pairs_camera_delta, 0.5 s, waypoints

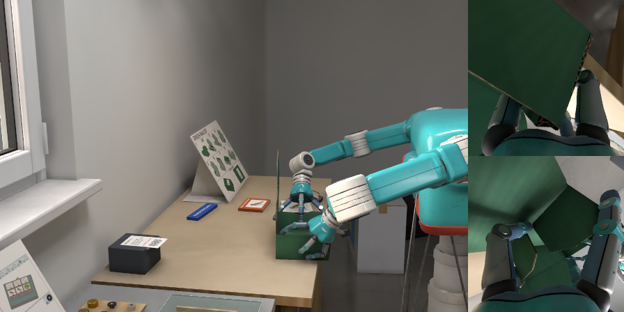R 222 212 1913, -7 87 -49, -11 -50 -86, 91, tips 0 -36 123, 91 0 113, 0 68 123, -86 0 115. L 198 275 1690, -57 71 41, 74 67 -12, 87, tips 0 26 121, 17 0 123, 0 -74 119, -2 0 121. Base. Camera 1410, -1 -98 -21

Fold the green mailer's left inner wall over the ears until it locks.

R: position x=+0 y=+1 z=-1 rotation rx=+0.0 ry=+0.4 rz=+0.1 thumb thumb_x=+0 thumb_y=+0 thumb_z=+0 index index_x=-3 index_y=+0 index_z=+2 middle middle_x=+0 middle_y=+0 middle_z=+0 ring ring_x=+1 ring_y=+0 ring_z=+1 | L: position x=+0 y=+1 z=+0 rotation rx=+0.1 ry=-0.1 rz=-0.2 grip=+9 thumb thumb_x=+0 thumb_y=+1 thumb_z=+0 index index_x=-6 index_y=+1 index_z=-3 middle middle_x=+0 middle_y=-6 middle_z=-3 ring ring_x=+9 ring_y=+0 ring_z=-10 | base forward=+0 left=+0 turn_left=+0.0
